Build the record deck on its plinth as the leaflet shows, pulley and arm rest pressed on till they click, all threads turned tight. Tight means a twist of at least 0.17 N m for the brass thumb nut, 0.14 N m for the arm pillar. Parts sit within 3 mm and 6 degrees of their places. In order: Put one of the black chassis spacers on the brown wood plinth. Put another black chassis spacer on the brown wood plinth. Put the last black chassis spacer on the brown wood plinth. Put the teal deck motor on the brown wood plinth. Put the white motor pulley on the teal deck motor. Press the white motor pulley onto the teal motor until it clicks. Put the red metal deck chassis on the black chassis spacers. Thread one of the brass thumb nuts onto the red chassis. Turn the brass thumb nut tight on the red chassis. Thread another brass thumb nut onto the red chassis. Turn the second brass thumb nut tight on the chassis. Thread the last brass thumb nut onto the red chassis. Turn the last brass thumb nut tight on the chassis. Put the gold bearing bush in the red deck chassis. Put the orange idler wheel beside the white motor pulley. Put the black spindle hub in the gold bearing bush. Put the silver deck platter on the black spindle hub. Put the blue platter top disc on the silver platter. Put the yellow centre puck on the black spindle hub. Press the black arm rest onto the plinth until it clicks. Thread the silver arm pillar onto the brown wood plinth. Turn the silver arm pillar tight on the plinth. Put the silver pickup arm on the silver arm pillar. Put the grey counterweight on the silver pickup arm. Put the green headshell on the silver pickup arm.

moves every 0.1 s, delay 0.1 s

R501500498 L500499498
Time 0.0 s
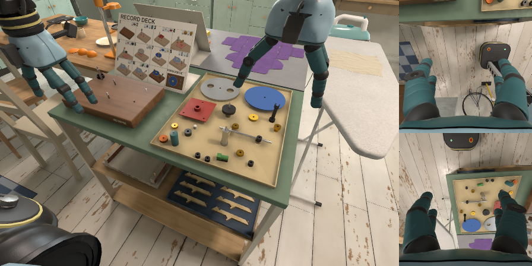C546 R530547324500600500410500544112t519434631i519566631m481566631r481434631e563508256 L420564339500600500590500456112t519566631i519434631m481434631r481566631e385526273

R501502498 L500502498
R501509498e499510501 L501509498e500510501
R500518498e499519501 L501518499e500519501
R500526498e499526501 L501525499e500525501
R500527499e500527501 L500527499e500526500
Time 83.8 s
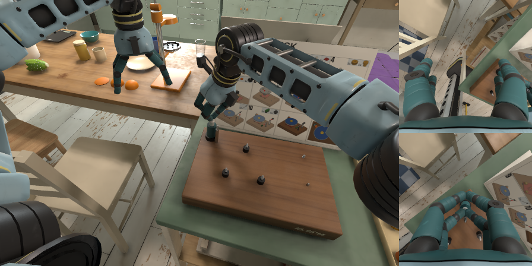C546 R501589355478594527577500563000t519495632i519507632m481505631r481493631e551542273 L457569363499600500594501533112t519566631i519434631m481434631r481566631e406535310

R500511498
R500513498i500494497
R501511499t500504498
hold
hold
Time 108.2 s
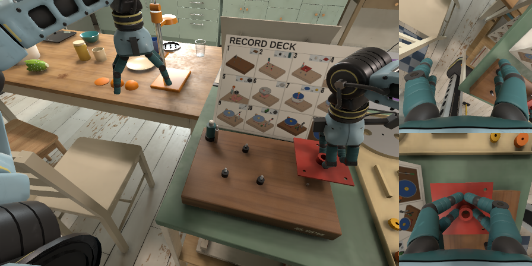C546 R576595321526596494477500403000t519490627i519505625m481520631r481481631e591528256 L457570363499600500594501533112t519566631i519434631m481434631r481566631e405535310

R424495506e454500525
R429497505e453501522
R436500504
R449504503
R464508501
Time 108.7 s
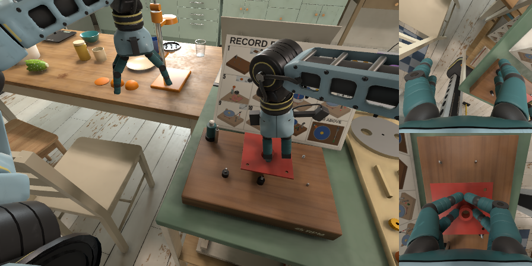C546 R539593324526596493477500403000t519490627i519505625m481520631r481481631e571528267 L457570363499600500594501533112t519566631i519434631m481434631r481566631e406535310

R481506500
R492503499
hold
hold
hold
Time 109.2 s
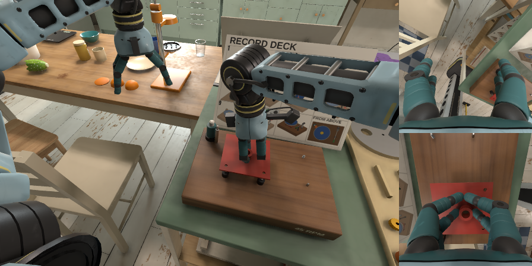C546 R530595324525596493477500403000t519490627i519505625m481520631r481481631e564530269 L457570363499600500594501533112t519566631i519434631m481434631r481566631e406535310

R501503499501500500500
R502508499
R502510499
R502509499
hold
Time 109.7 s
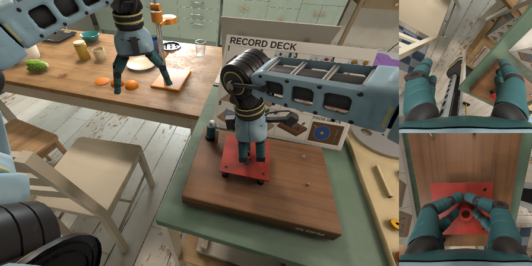C546 R530598325526597494477500403000t519490627i519505625m481520631r481481631e564531270 L457570363499600500594501533112t519566631i519434631m481434631r481566631e406535310

R500502498
hold
hold
hold
R501501499
R501504499500501501500
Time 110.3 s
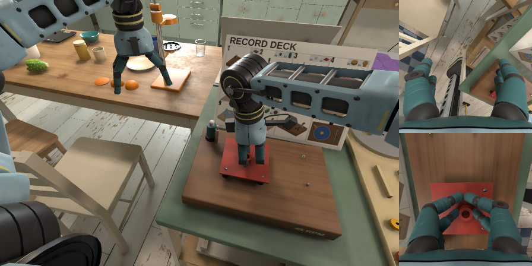C546 R530600325526597494477500403000t519490627i519505625m481520631r481481631e564531270 L457570363499600500594501533112t519566631i519434631m481434631r481566631e406535310

R501506498
R501506498
R501504498
hold
hold
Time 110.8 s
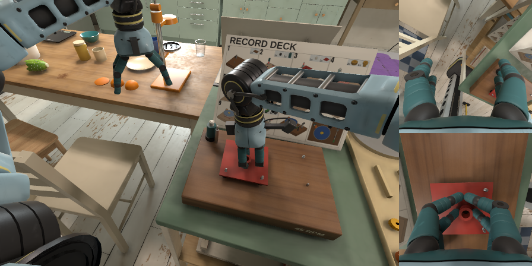C546 R530602325525597494476500403000t519490627i519505625m481520631r481481631e565533270 L457570363499600500594501533112t519566631i519434631m481434631r481566631e406535310

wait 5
Rt500498500i500502501m500487495r500514495
Rt500492502i500510504m500495498r500505498
Rt500485503i500519505m500505500r500495500
Rt500485503i500520504m500508500r500491500
Rm500508501r500491501
Ri500508501r500494500
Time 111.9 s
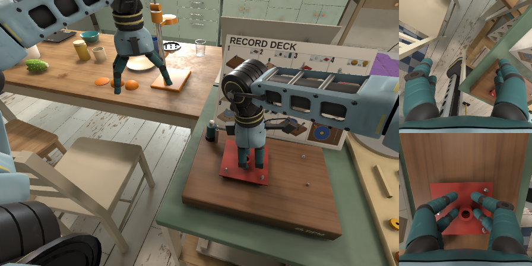C546 R530602325525597494476500403027t519477630i519520630m481523631r481477631e565533270 L457570363499600500594501533112t519566631i519434631m481434631r481566631e406535310

Rm500502500
hold
hold
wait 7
R501489498
R502480498
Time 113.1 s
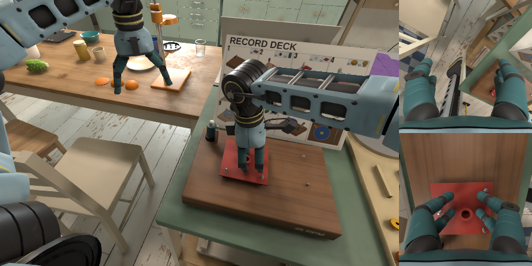C546 R530602325525597494476500403039t519472631i519528631m481528631r481471631e565533270 L457570363499600500594501533112t519566631i519434631m481434631r481566631e406535310

R508479497
R517485496500498500500
R533492493500495499500
R548496490500492498500
R563499487500490498500
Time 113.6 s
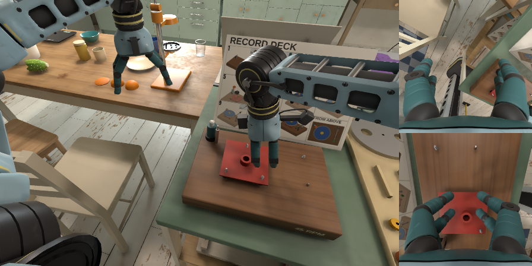C546 R538595323525597495480501402039t519472631i519528631m481528631r481471631e570529268 L457570363500600500594501533112t519566631i519434631m481434631r481566631e406535310

R571500486499489498500
R575501485499488497500
R576503484499486496500
R576505484500485496500e540499465
R576506484500485496500e537501463
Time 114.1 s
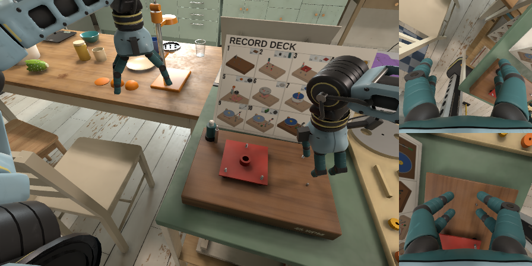C546 R571596318530596500499501400039t519472631i519528631m481528631r481471631e591527255 L457570363500600500594501533112t519566631i519434631m481434631r481566631e406535310

R576506483500484496500e535504461
R575507481500484496500e533507460
R575507480500483496500e530509458
R575508479500483496500e528515457
R575508478501483496500e526521456
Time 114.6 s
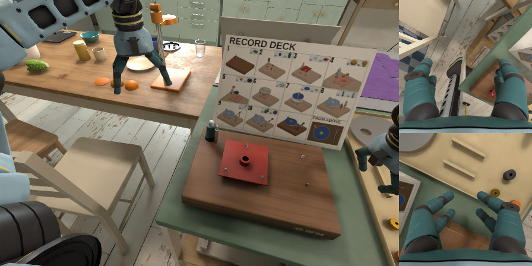C546 R605600311533594509525501403039t519472631i519528631m481528631r481471631e608528237 L457570363500600500594501533112t519566631i519434631m481434631r481566631e405535310

R576507479501483496500e522523457
R577507481502484496500e516520463
R577507484502485496500
R577506489502487496500
R576506493501488496500
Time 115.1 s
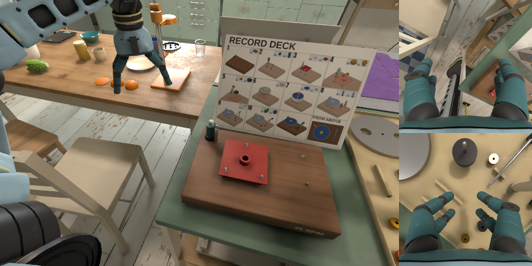C546 R640603304534592520549501413039t519472631i519528631m481528631r481471631e617537219 L457569363499600500594501533112t519566631i519434631m481434631r481566631e405535310

R573506496501491497500
R567508498501494497500
R553510500
R537511501501498498500
R519507501
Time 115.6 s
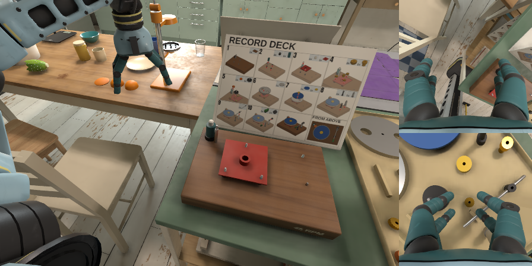C546 R669607303533591524558500419039t519472631i519528631m481528631r481471631e618543221 L457569363499600500594501533112t519566631i519434631m481434631r481566631e405535310

R507502500501500499500
hold
hold
hold
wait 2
R499500500
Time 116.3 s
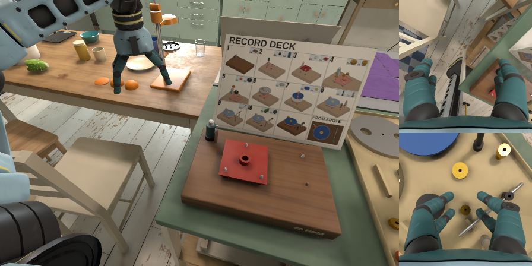C546 R672608304534591525559500419039t519472631i519528631m481528631r481471631e618545223 L457569363499600500594501533112t519566631i519434631m481434631r481566631e405535310

R498499500
R498499500
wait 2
R499508498t500502500i500497500m500497500r500503500
R499516498t500506499i500491498m500491498r500509498
R499520497t500502500i500497500m500497500r500503500
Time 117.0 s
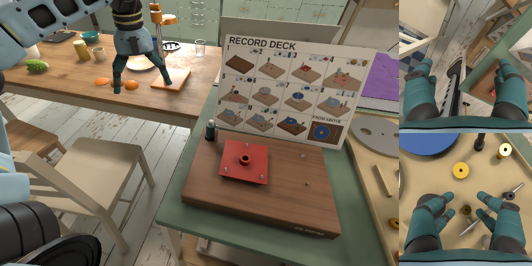C546 R672608304534591525559500419039t519472631i519528631m481528631r481471631e618545224 L457569363499600500594501533112t519566631i519434631m481434631r481566631e405535310

R499517498t500499501i500501501m500501501r500499501
R499511498t500497501i500504501r500497501
hold
hold
Rm500501500
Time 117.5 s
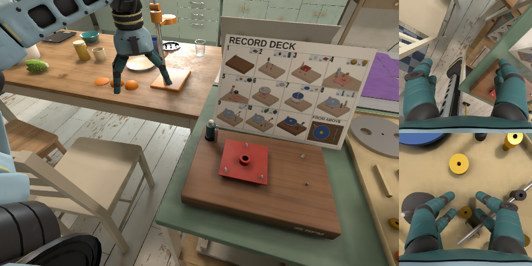C546 R672616304534591525559500419036t519474631i519526631m481526631r481474631e618548224 L457569363499600500594501533112t519566631i519434631m481434631r481566631e405535310

hold
Rt500506500i500495500m500494500r500505500
Rm500494500
Rt500506500i500495500m500494500r500505500
Rt500506500i500495500m500494500r500505500
Ri500495500r500505500
Rt500502499i500497499m500496499r500503499
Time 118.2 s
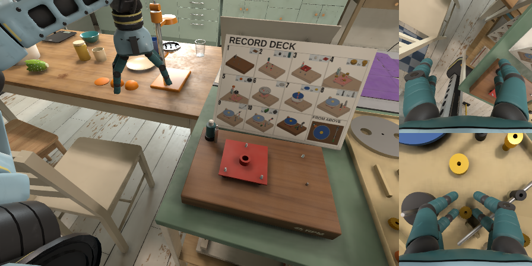C546 R672616304534591525559500419026t519480631i519522631m481521631r481479631e618548224 L457569363499600500594501533112t519566631i519434631m481434631r481566631e405535310

R500497499t500506497i500491497m500490496r500509497
R500488500t500501500i500498500m500498499r500503500
R499478500t500499501
R499471499r500503500e499487500
R499471498m500498500r500504500
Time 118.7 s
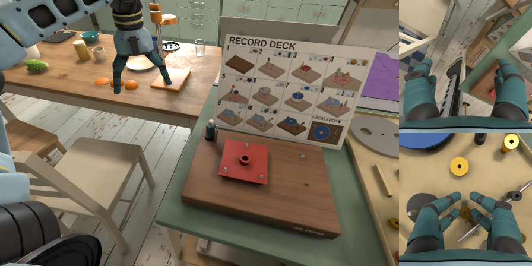C546 R672612304534591525559500419015t519485631i519515630m481518631r481481631e618547224 L457569363499600500594501533112t519566631i519434631m481434631r481566631e405535310

R499479499m500497500r500504499
R499490499r500505499
Rm500496499
hold
Rm500495499
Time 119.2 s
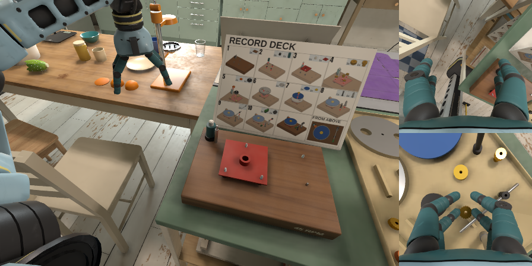C546 R672605304534591525559500419017t519483631i519516631m481519632r481482632e617543223 L457569363499600500594501533112t519566631i519434631m481434631r481566631e405535310

R497499499r500505499
R488496499500496500500m500494499
R476494499500491500500m500494498
R459493501500483500500r500505498
R445493503500476500500m500494498r500506498
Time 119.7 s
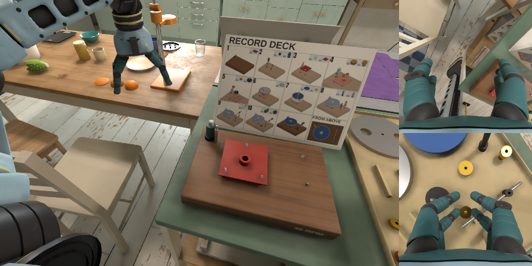C546 R667604304533591527564500423017t519483631i519516631m481518632r481482632e618542220 L457569363499600500594501533112t519566631i519434631m481434631r481566631e405535310

R433494507500471500500m500494498
R427494511500468501500m500493498r500506498
R425495516500466501500e500498495
R425495519500465501500m500493497e499496504
R425496521500465501500r500507497e498494512
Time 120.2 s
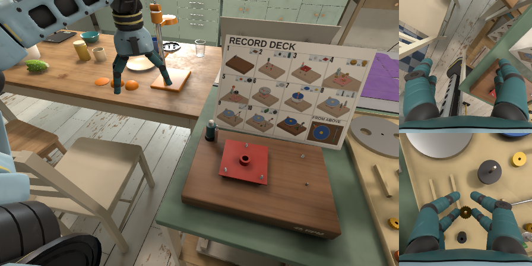C546 R636601309518590539592499461017t519483631i519516631m481518632r481482632e619542211 L457569363499600500594501533112t519566631i519434631m481434631r481566631e405535310

R425496522500465501500m500492497
R425497522500465501500
R425498522500466501500
R425498522500468501500
R425497522500469501500r500508497e489494537
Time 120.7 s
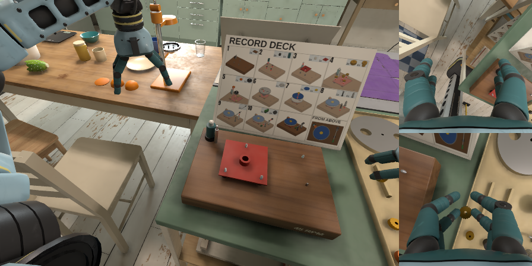C546 R605601318498591542600499508017t519483631i519516631m481518631r481482631e618540219 L457570363499600500594501533112t519566631i519434631m481434631r481566631e405535310

R424496522500471501500e485494542
R424495522500473501500m500491497e482495543
R425494522500475501500r500508498e479497544
R425492521501477501500e475498545
R425490521501479501500r500509498e471499545
